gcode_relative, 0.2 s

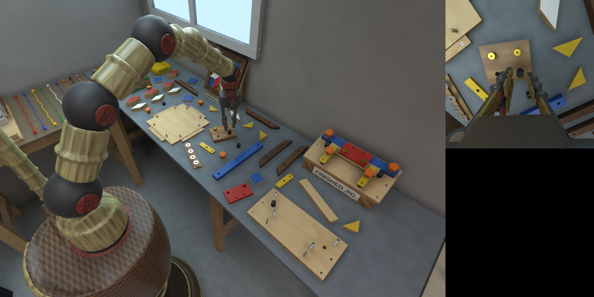R 721 80 80, 1 0 -100, 82 -57 1, 28. Base. Camera 43 -505 820, 51 48 -71, 67 -74 -1

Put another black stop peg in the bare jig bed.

G91 G1 X-0.8 Y-2.1 Z-1.0
